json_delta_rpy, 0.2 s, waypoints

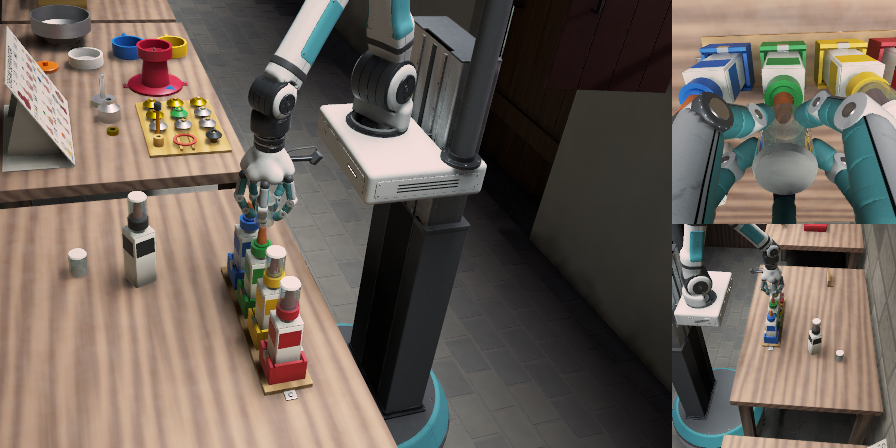R 371 182 266, 0 0 -100, 83 56 0, 33, tips 0 -25 147, 25 -8 146, 15 20 146, -13 19 147, -23 -8 146. Base. Camera 737 1358 1093, -34 -75 -56, -94 34 11

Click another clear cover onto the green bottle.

{"arm": {"position": {"x": 0.3, "y": 0.0, "z": -5.7}, "grip": 0.11, "thumb": {"thumb_x": 0.0, "thumb_y": 12.5, "thumb_z": -5.5}, "index": {"index_x": -15.4, "index_y": 7.1, "index_z": -7.3}, "middle": {"middle_x": -8.2, "middle_y": -12.9, "middle_z": -7.1}, "ring": {"ring_x": 11.1, "ring_y": -15.9, "ring_z": -10.2}, "little": {"little_x": 15.2, "little_y": 3.5, "little_z": -7.4}}, "base": {"forward": 0.0, "left": 0.1, "turn_left": 0.0}}
